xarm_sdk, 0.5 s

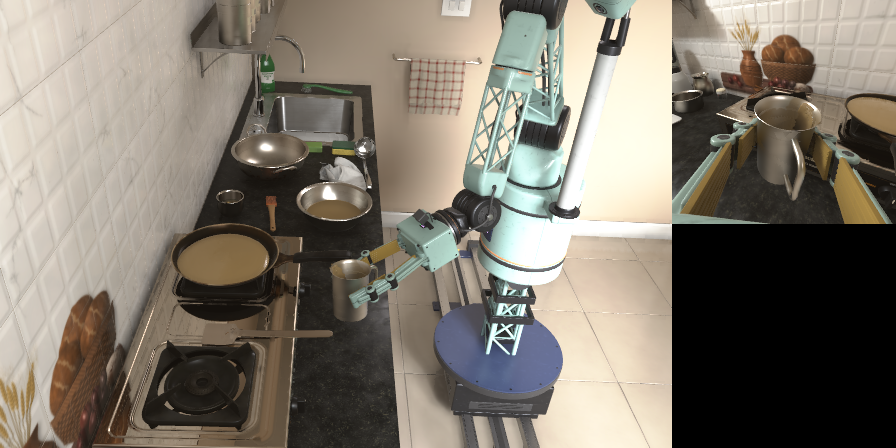R 615 721 245, 82 44 -35, 42 -90 -13, 77. Base. Camera 661 1779 1083, 0 -84 -54, -100 -2 4
arm.set_servo_cartesian([614.5, 721.4, 244.5, -159.3, -67.8, 6.1])
arm.set_gripper_position(371)
base.move(0.0, 0.0, 0.0)

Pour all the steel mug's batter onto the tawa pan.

arm.set_servo_cartesian([566.9, 736.9, 149.8, -178.8, -68.5, 29.1])
arm.set_gripper_position(317)
